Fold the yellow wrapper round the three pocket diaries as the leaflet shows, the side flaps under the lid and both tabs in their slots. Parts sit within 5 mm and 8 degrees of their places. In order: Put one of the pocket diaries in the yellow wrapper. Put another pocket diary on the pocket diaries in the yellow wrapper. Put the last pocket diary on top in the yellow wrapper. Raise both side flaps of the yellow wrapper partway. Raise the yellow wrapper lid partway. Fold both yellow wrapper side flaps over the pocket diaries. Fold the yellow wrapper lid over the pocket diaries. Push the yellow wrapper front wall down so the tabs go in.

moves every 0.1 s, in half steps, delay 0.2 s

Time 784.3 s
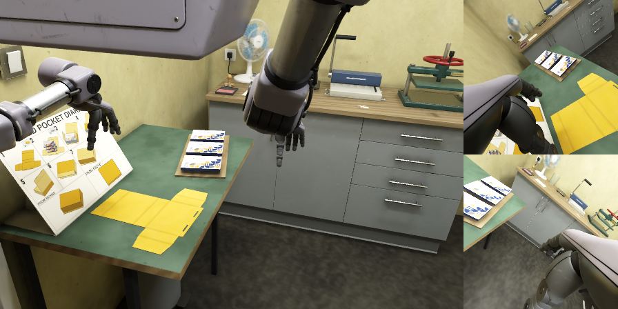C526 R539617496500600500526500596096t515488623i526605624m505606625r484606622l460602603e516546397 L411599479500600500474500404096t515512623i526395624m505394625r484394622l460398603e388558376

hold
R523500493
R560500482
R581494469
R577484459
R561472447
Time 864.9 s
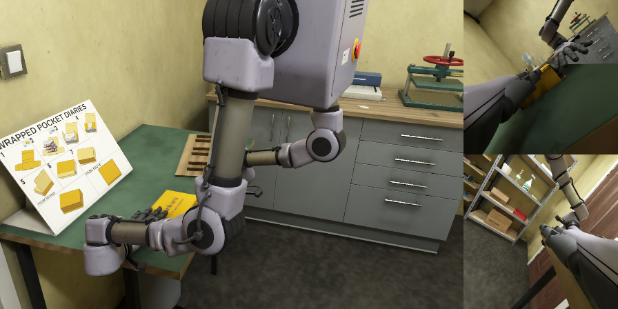C526 R490677474478591465455458421030t556604575i530643597m505654601r480645597l456622585e565598477 L444671452513586549475551418031t555396574i530355595m505345601r480356598l456377585e492599384

R486498502l500500498 Lm500496493
Rl500500499 Lm500499497
Lm500503504
Rl500501500 Lm500505507
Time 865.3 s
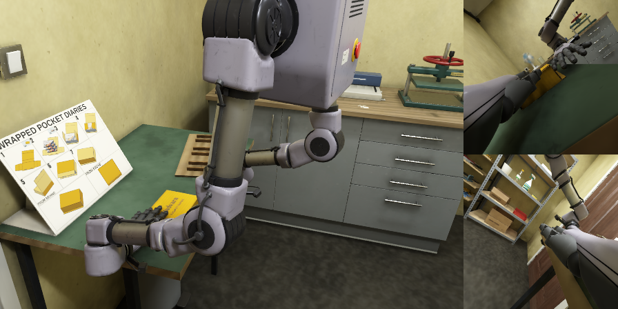C526 R489677475478591465455458421030t556604575i530643597m505654601r480645597l456622583e564598478 L444671452513586549475551417032t555396574i530355595m505342596r480355597l456377585e492599384

Rl500501501 Li500503504m500503505
Lm500502503r501508509
R500494500l500500501 L503496495i499504505
R510488501 L499478494i499505506m500502502
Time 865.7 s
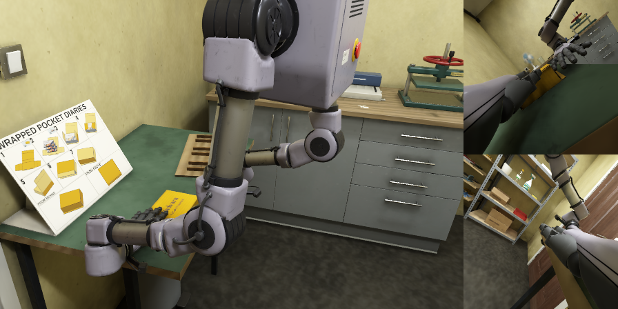C526 R489677475478591465455459421030t556604575i530643597m505654601r480645597l456622583e564598478 L444671452513586549475551417031t555396574i530355595m505345600r480355597l456377585e492599384

R519472518l500500501 L493464479
R524452543l500499502 L488458459i500499499r501506505
R520438560 L485454446i500497497r500497497
R517438562l500500501 L481454438r499494494
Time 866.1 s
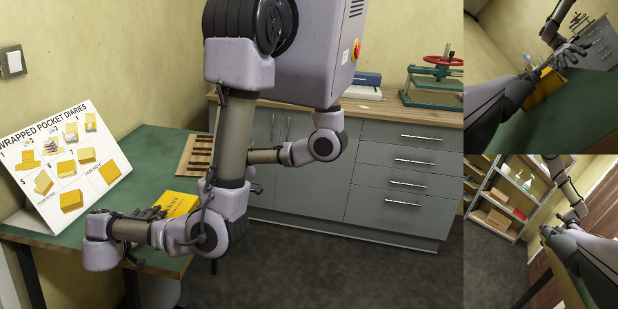C526 R492672478479591465454459421030t556604575i530643597m505654602r480645597l456622584e570598479 L443665448513587547474549417028t555396574i530360601m505347602r481362605l456377585e494598377

R517438562 L481452432r499493493
R519438564 L482452430r499495495
R514456544 L488468453
L496488482r500499498
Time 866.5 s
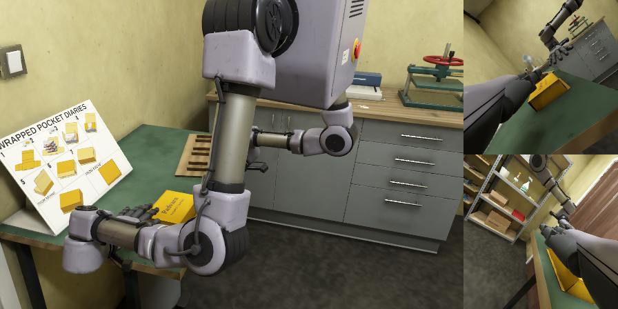C526 R495660490479591465453459421030t556604575i530643597m505654602r480645597l456622585e577597488 L440656436513588546474548416029t555396574i530357597m505347602r480358601l456377585e492594364

hold
R500500500
hold
hold
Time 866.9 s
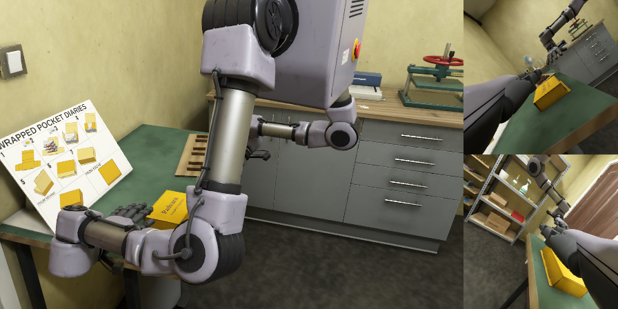C526 R497654496479591465453459422030t556604575i530643597m505654602r480645597l456622586e582596495 L438652430513587547474548417029t555396574i530357597m505347602r480356598l456377585e490590357

hold
hold
hold
hold
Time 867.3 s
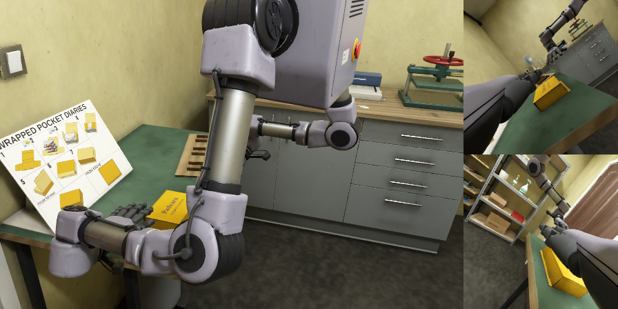C526 R497654496479591465453459422030t556604575i530643597m505654602r480645597l456622586e582596495 L438652430513587547474548417029t555396574i530357597m505347602r480356597l456377585e490590357

hold
hold
hold
hold
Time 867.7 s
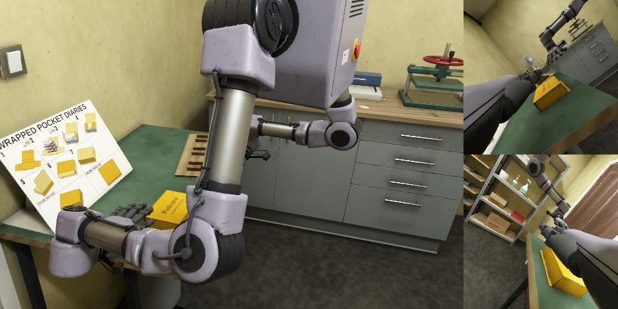C526 R497654496479591465453459421030t556604575i530643597m505654602r480645597l456622586e582596495 L438652430513587547474548417029t555396574i530357597m505347602r480356597l456377585e490590357

done
